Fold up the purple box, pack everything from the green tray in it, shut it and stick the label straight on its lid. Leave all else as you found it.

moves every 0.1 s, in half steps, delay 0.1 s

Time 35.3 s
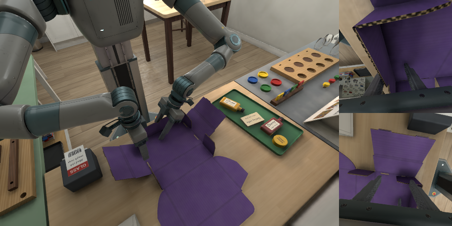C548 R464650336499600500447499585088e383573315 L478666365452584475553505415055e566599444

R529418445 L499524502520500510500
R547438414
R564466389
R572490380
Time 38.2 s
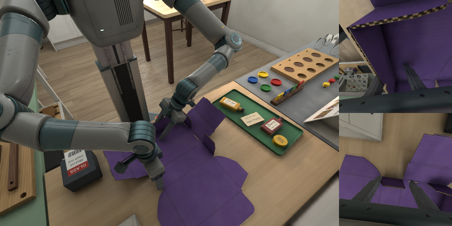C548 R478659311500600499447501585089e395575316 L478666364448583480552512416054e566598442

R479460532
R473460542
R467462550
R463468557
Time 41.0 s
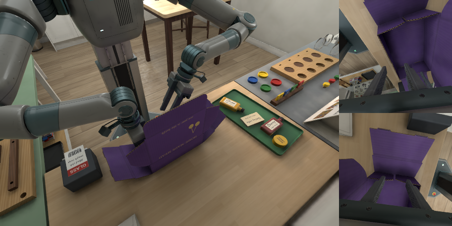C548 R463651336500600500446500584065e382574315 L491638372456586473534489407056e580579450

L631486539462596466500
L631488539462598466500
L632488537462598466500
L633488538462598466500
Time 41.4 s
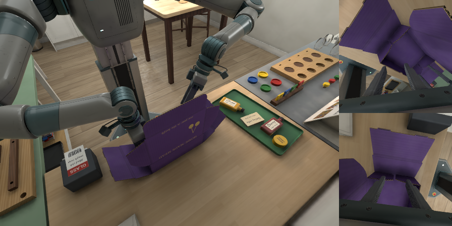C548 R464651336500600500446500584065e382574315 L511635378459588477483468407056e587568462

L636490542461594467500e519446581
L637490548465586469500e515452588
L636496556471566478500e509458597
L633502566480544486500
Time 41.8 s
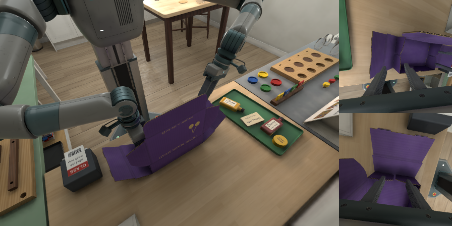C548 R464651336500600500446500584065e382573315 L532633384463590478437459435056e591559475

L632512572489524496500
L622528573
L591566557497504501500
L556600536
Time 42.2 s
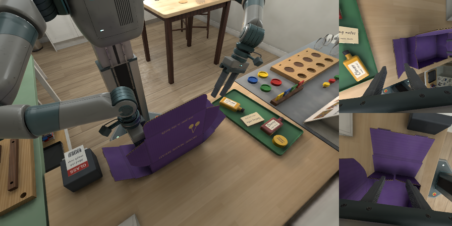C548 R464651336500600500446500584065e382574315 L552634394463590477424457452056e591555491

L514610511
L485598491
L455568473e497534454
L434536458
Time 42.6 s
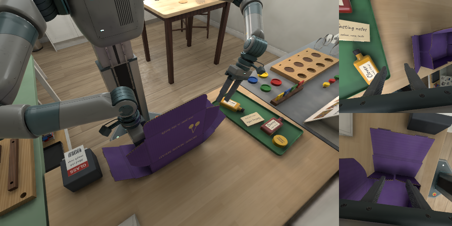C548 R464651336500600500446500584065e382574315 L558649398462590477424456453056e590560493

L417500448502500497500
L407472442504500493500
L398450436506500490500
L390440431506500490500
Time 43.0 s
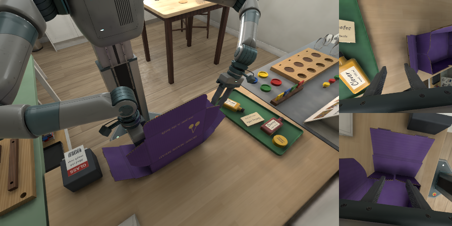C548 R464651336500600500446500584065e382573315 L548652391464591478423458452056e590563484

L385442428507500488500
L386454426506500490500
L392484431505500491500e479518375
L406512439
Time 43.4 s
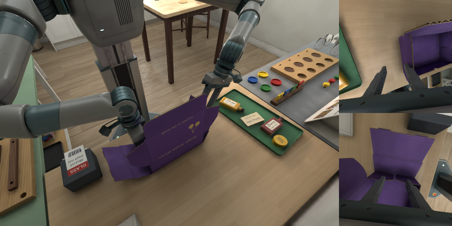C548 R464651336500600500446500584065e382573315 L531644381469593481421464451056e589565468

L422534451
L435548461
L447548468502500497500
L457546474506500490500
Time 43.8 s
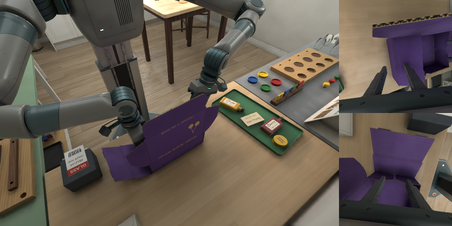C548 R464651336500600500446500584065e382573315 L518647373472594482420467450055e585569454

L472542481513500478500
L486540485518506466500
L503534488507536453500
L516528489495572446500
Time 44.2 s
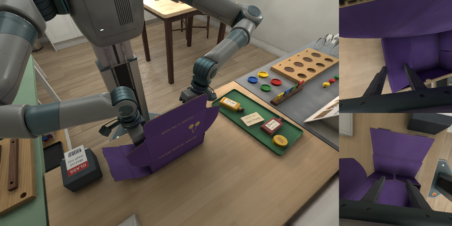C548 R464651336500600500446500584066e382573315 L513653369479597487417476449056e580573442

L525518489487600441500
L527510493486608442500
L521502496489584456497
L514498497493550473496
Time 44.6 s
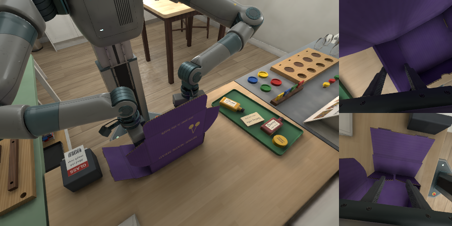C548 R464651336500600500446500584065e382573315 L516657368503599487401501488056e576570431

hold
hold
hold
hold
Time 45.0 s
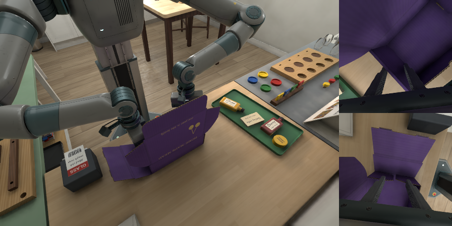C548 R464651336500600500446500584065e382573315 L517657368511598482401513509053e575568429

hold
L500500500500502500503
hold
L500500500
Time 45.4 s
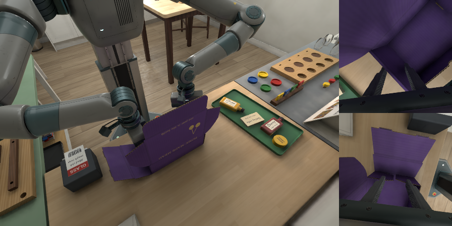C548 R464651336500600500446500584065e382573315 L517656368511598482401513509057e575568429

L500498500500500500497
hold
hold
L508494491495522490540
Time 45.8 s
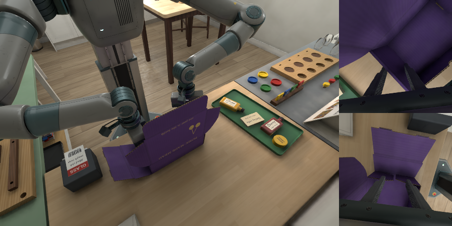C548 R464651336500600500446500584065e382573315 L518656368511598482401513509055e575568429

L516492484491542480500
L519492484486556473500
L516496489489560472500
L513500494496558476500
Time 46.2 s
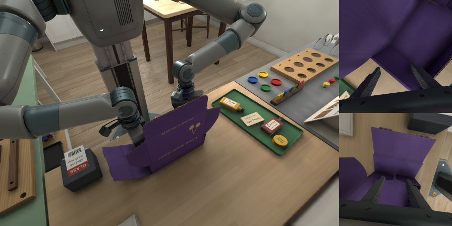C548 R464651336500600500446500584065e382573315 L519655366515596475406522527095e576566428

L513502498507558481500
L514504499516552489500
L513504498524548496500
L510506499525540501500
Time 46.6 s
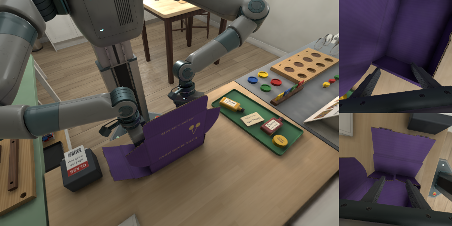C548 R464651336500600500446500584065e382573315 L521656365516595472421529554095e576562427

L504506498524532503500
L498506499517522503500
R494520499499500502500 L495506504
hold
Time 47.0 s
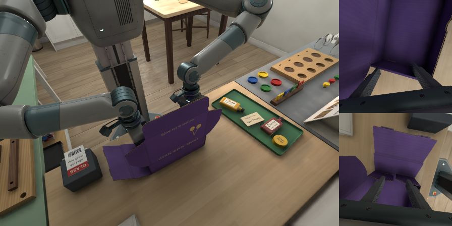C548 R464651336501600500447500585065e382573315 L523656364513597479428524565096e576557425

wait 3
L500504504504500505500
L507500504496488502500
L508492507476486493500
L507480509456488480500
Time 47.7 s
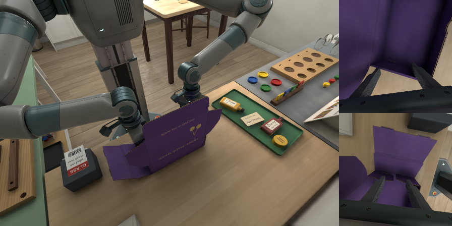C548 R464651336501600500447500585065e382573315 L523656364512597478425524562095e577557425

L501476510451496473500
L496478507458506470500
L490484501480522467500
L484492495500534465500
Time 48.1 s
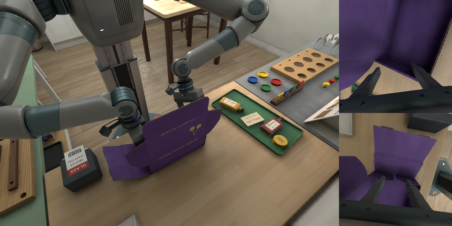C548 R464651336501600500447500585065e382574315 L523653365525587456429547552095e577563429

L487504494513534471500
L495516497518526483500
L500524500515516490500
L505526503
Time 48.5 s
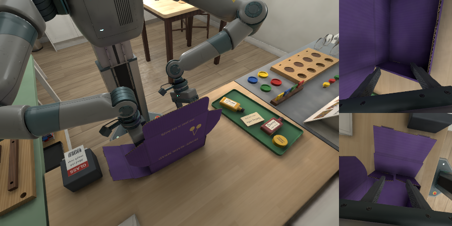C548 R464651336501600501447500585065e382573315 L521653364529585455445553564094e574562423

L509532505505504496500
L509538505
L507548504503500499500
L507558504504498500500
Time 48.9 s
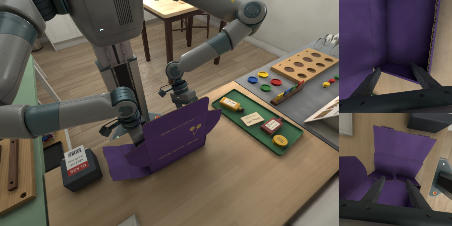C548 R464651336501600500447500585065e382574315 L521655364529584455447553566095e573562422

L507558504
hold
L508554507
L508554507510498506500
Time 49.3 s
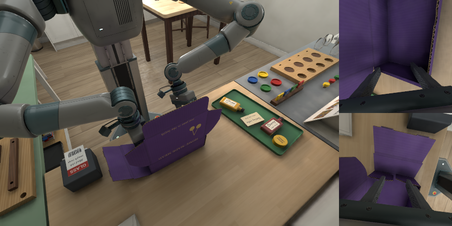C548 R464650336500600501447500585066e383573315 L521655363531583453448556564094e572564421

hold
hold
R490478505497498501489 L505546508
R483440513497496501500 L506542506
R470412510494480494500 L506540506
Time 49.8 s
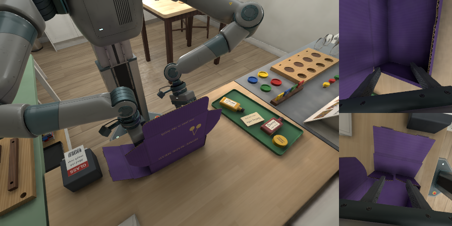C548 R463650337500600501447499585057e382574315 L521655363532582452448557564094e572565421

R461404507496458488500
R454428495494436482500 L506538506
R453454481493418477500
R458478470493408473500
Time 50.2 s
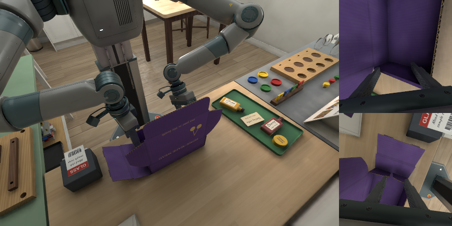C548 R458638338505600499434504575055e374566313 L521656363532581452448558563096e572565421

R462490463494402471500
R464496462494402471500
R465498461492402470500e388468526
R466498459492402470500
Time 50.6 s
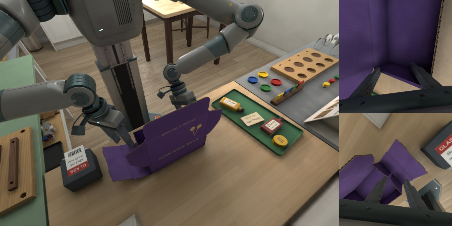C548 R451635333520598501408518535055e356562315 L521656363532581452448558563096e572565421

R463498457492404470500
R457500451491408472500
R447500445493414473500
R431502433496430476500
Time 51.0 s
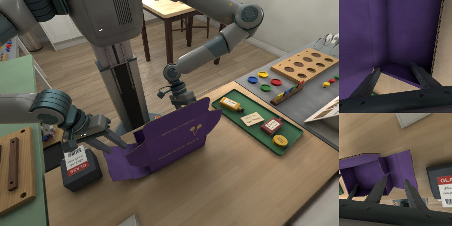C548 R445635327532594511407533485055e341557320 L521656363532581452448558563096e572565421

R416504422497452482500
R404514414498474487500
R400526414500488493500
R415554428500496496500
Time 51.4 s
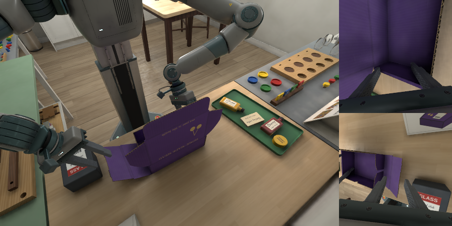C548 R433635316537591520420542458055e330555325 L521656363532581452448558563096e572565421

R444586450e488520512
R478606478e512532500
R508604498
R536580517
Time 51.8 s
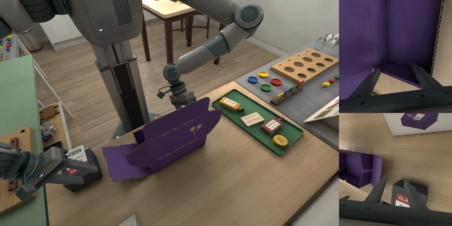C548 R422646307539590521422544456055e325557328 L521656363532581452448558563096e572565421

R560550532
R583510548498500503500
R601472556497500505500
R610444566495500509500
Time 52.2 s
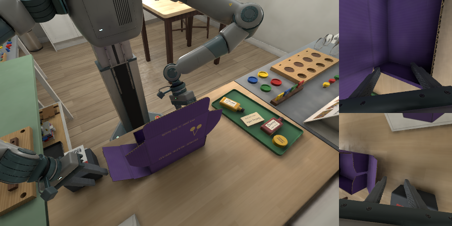C548 R429656311539590521422544456055e331562326 L521656363532581452448558563096e572565421

R614432574494500510500e579490459
R615436581493500512500
R613448584493500512500
R604474583
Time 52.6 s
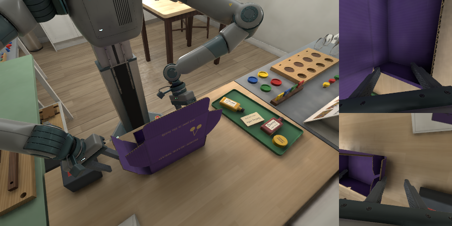C548 R446647321534592518420539455054e342562320 L521656363532581452448558563096e572565421

R593504582
R577528570
R567544552
R555550540500498504500
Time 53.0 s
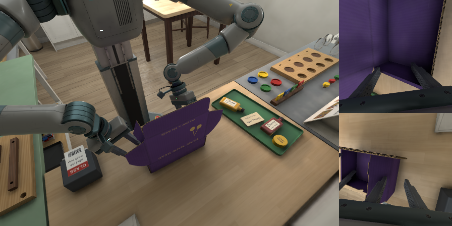C548 R460645332531594516418535455054e357564316 L521656363532581452448558563096e572565421

R549550532497498510500
R536546522490498520500
R524544514484500530500
R510538503470478531500e604496490
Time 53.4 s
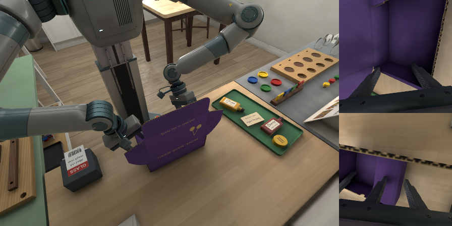C548 R468651338527595515417531454055e368569315 L521656363533581452448558563097e572565421

R501530491453442523500e592482490
R493522484443410517500
R487514483439390517500
R486506485449406516500
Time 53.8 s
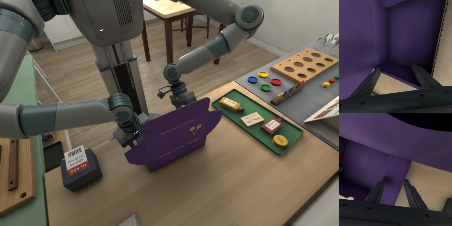C548 R469656337513599500426510433055e382568313 L521656363533581452448558563096e572565421

R488502488465436512500
hold
hold
hold
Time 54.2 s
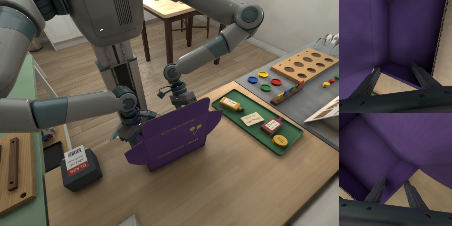C548 R467657336511598482459488410055e388565312 L521656363533581451448558563096e572565421

hold
hold
R496496500490486501540
R495492501480470502500
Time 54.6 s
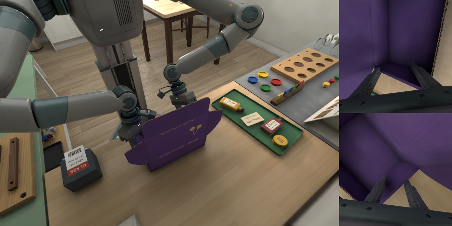C548 R467657336511598481461487409055e388565312 L521656363533581452448558563096e572565421

R495494501471456501500
R498498496469450505500
R498502492478446510500
R497502489488444516500
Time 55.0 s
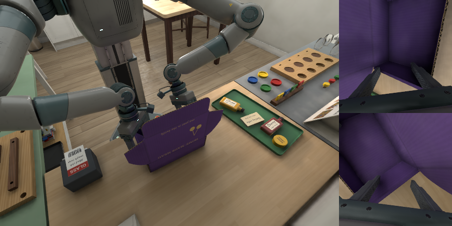C548 R466656336515595472477476406095e389564312 L521656363533581452448558563096e572565421

R496502488502448520500
R496504488510452522500
R491508492514460523500
R494512499515464521500
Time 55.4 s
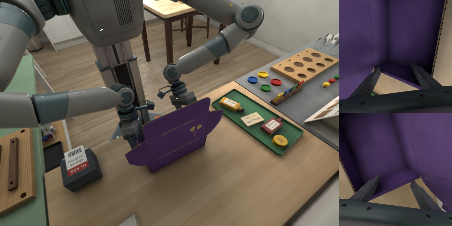C548 R467656334515595473504472404095e390559311 L521656363533581452448558563096e571565421

R497510501511474516500
hold
hold
hold
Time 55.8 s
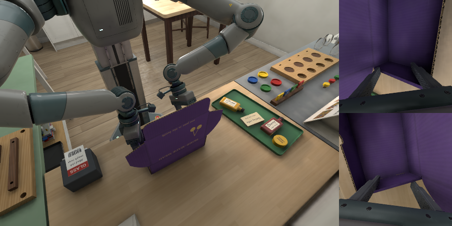C548 R466656333511597478516477404096e392555310 L521656363533581452448558563096e571565421

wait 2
R500504496504498500500
R499502486501508494500
R498494485483512482500
R496482488461510472500
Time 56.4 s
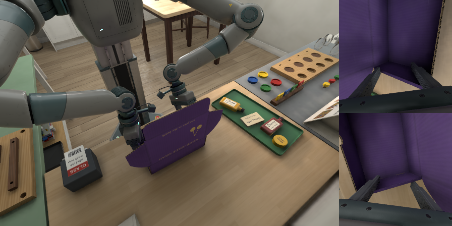C548 R466656333512597478515477404096e391555310 L521656363533581452448558563096e571566421

R497476498452502471500
R499478506452492478500
R505484510462476498500
R511494513469466516500
